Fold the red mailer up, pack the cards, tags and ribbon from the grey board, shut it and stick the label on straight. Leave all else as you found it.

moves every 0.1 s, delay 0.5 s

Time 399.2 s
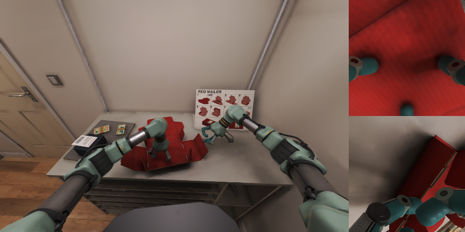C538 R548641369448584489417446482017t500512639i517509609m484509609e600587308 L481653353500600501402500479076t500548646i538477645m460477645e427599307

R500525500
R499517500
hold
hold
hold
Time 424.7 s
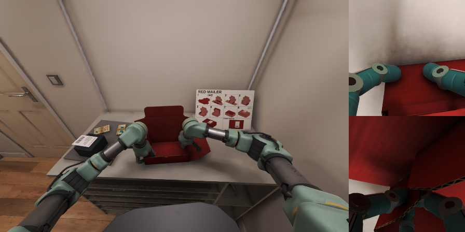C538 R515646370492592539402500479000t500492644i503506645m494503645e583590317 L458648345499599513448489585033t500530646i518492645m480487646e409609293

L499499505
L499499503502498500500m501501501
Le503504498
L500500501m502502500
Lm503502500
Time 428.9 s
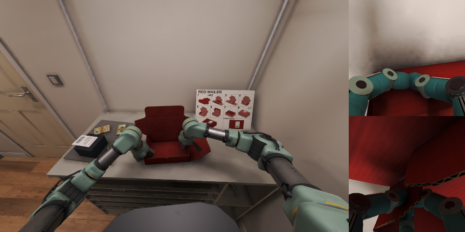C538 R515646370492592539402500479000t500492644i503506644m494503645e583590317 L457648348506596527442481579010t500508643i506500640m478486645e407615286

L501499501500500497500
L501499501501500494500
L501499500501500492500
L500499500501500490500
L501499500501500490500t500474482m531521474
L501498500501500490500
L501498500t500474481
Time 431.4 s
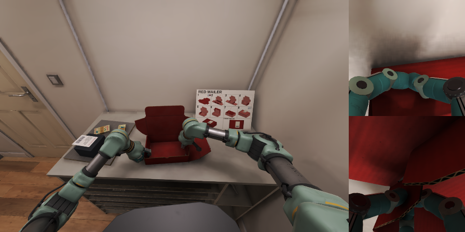C538 R515646370492592539402500479000t500492644i503506644m494503645e583590317 L457647348530591530439494579006t500507643i506500641m483487645e403620277

L503497500499496506500
L504497500499495510500
L504498500499494512500
L503500500499493513500
L503501500498492513500
L502503500498492514500m531522472
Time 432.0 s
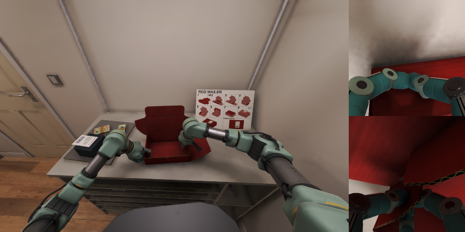C538 R515646370492592539402500479000t500492644i503506644m494503645e583590317 L457647348530591530438494578006t500507643i506500641m483487646e403621277

L502503500498492514500t500472479
L502502500499495511500t500476484i472512478m525519480
L501502500t500477485i473512480m523518482
L500502500500499503500t500474482i471513475m526520478
Lt500471478i468515470m529521474
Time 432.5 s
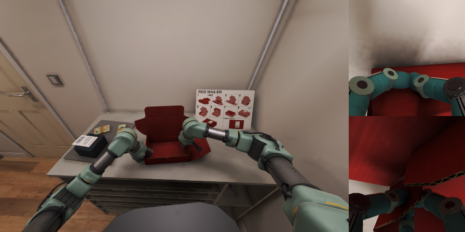C538 R515646370492592539402500479000t500492644i503506644m494503645e583590317 L457648348511595530433485572005t500507644i506501641m485488644e406618282

Li468515469
Lt500471478i467515469
hold
hold
Rt500513493i485489488m518490488
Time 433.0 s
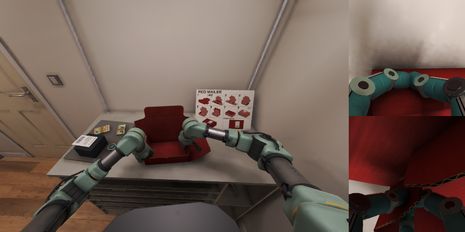C538 R515646370492592539402500479000t500492644i503506644m494503645e583590317 L457648348498595530431477569004t500507644i505501642m486488644e409616287

Rt500501500i499500500m501500500
Rt500498500i501501500m499500500
Rt500497500i503501500m500501499
Rt500496500i504500500m499501499 Lm528521475
Rt500494500i507502500m496503499
Rt500492501i508501501m495503500
Ri508501502
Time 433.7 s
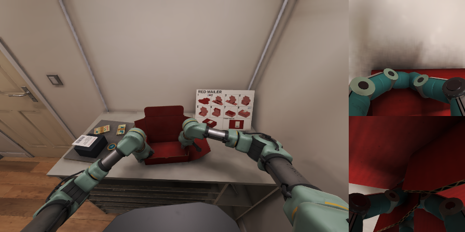C538 R515648369492592538402500478001t500492645i502507645m491505647e583590317 L457648348498595530431477568003t500507644i505500642m487489643e409616287

Rt500497501m497502501
Rt500499501
Rt500501501i502500500
R500497499
R500486499
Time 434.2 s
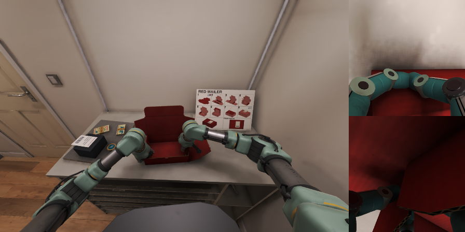C538 R515650368492593537402500478014t500483645i510509645m487507646e582591315 L457648347498595530431477568003t500507644i505500642m487489643e409616286

R500467499
R496452499500498501500
R488444498499496502500
R474451496497491505500
R456465494495486509500
R442479493493482512500
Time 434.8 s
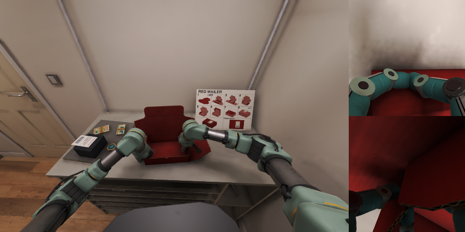C538 R515648368492593536402500479019t500482647i515509646m485508646e583591315 L457648347498595530431477568003t500507644i505500642m487489643e409616286

R434488492491479513500
R432492493491478513500
R432494493492479513500
R436497494493482512500
R439500496495486510500
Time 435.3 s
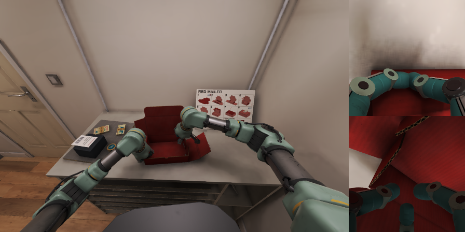C538 R506631367483593532405493469019t500482647i515509646m485508646e581581319 L457648347498595530431477568003t500507644i505500642m487489643e409616286

R444504498496489508500
R446506499497491506500
R457506499498494504500
R473503499
R488501499
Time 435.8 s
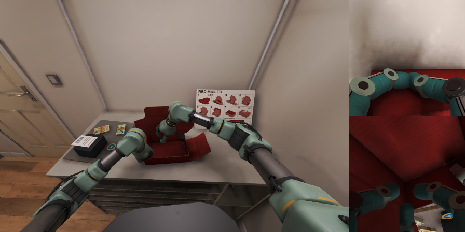C538 R479628364461591513420473446019t500482647i515509646m485508646e565583323 L457648347498595530431477568003t500507644i505500642m487489643e409616286

hold
R500499499500500501500
hold
hold
R502496499501501500500t500505500i497498500m503498500
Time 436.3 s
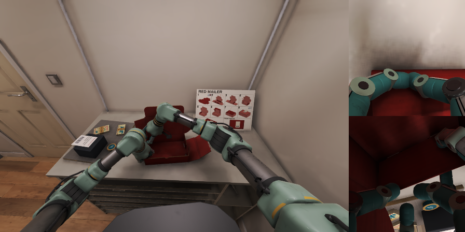C538 R461631364454589505428466440019t500482647i515509646m485508646e548585323 L457648347498595530431477568003t500507644i505500642m487489643e409616286

R502495500502501501500i496498500m504498500
R502499500t500505500i496498500
R502505500501501501500t500506500i496498500m504498500
R501510499t500505500i496497500m504498500
R501512499t500505500i496497500m504498500
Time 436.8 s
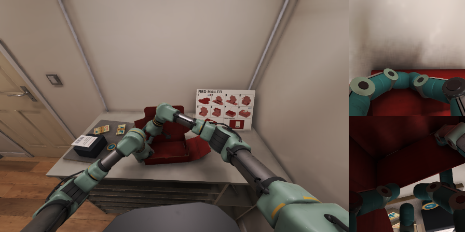C538 R460631364453588505428465440019t500482647i515509646m485508646e547586322 L457648347498595530431477568003t500507644i505500642m487489643e409616286

R501513499t500506500i496497500m504498500 L500502498
R502513499i496498500m504497500 L500503498
R502514499i495497500m504497500 L500504498
R503514499t500505497i495497497m505497497 L500505498
R504518499t500506497i494496497m506496497 L500506498
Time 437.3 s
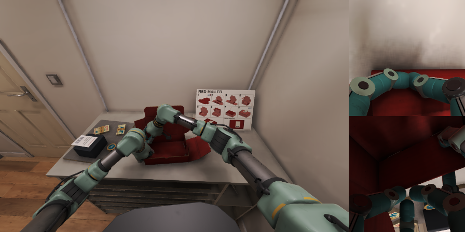C538 R461633365452588507428466440003t500491647i509505647m491505647e548587322 L457648347498595530431477568003t500507644i505500642m487489643e409616286

R504521499i494496496 L500507498t500471478
R503521498
hold
hold
Ri495496497
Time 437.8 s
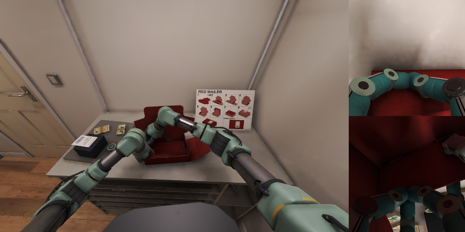C538 R461636365451587508428465440000t500494647i507505648m493506647e548589322 L457648348498595530431477568002t500507644i505500641m488490643e409616286

Rt500504498
hold
hold
R502523497t500503498i495496497 L500507499
R503526497 L500508499
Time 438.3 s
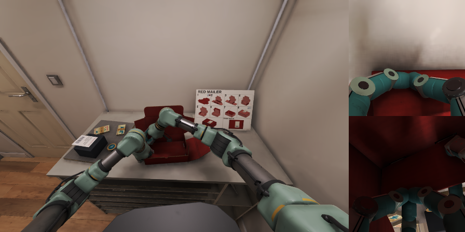C538 R461636366449586509429464440000t500495647i506505647m492508647e548591322 L456649348497595531431476568002t500507644i505501641m488491642e409616287

R503527497i496497497
Rt500503498m507492498
hold
hold
hold
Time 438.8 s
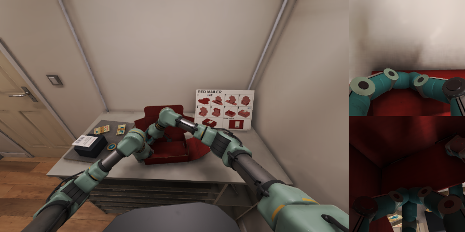C538 R461636367449586509429464440000t500495647i506505647m492508646e548591322 L457649348497595530431476568002t500507644i505501641m488491642e409616287

hold
R501509497499500497500t500496501i501500500m502495500 L501505499497503500500t500484490i481509487m515511490
R501494498500500499500t500469506i524514506m479508506 L501503500495507501500t500501500i499500500m501500500
R500476499t500442503i549528503m453523503 L502501500494509501500t500501500i501499500m499499500e504497506
R501462499500500500500t500441500i555531499m446528500 L502499500494510502500t500502499i502498500m498498500
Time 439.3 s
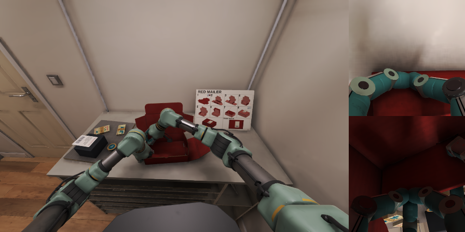C538 R461637367448585509429463440001t500495646i506506647m492509646e549592322 L456649349497595530431476568002t500507644i505501641m488491643e409617287

R510461496500501500500t500456495m456523495 L503496500495510502500t500502499i502498500m497498500
R524473492500502500500t500479495i522513494m478511495 L503493499495510502500t500510500i508493501m491496501
R534486490499503500500t500492497i508504497m492504497 L503489498497507502500t500520501i517487503m480491502
R538492490499504500500i508503497m498501499 L501486499t500528501i525483504m468485502
R538495490498504499500i509503496 L499477501t500521501i521486503m468485500
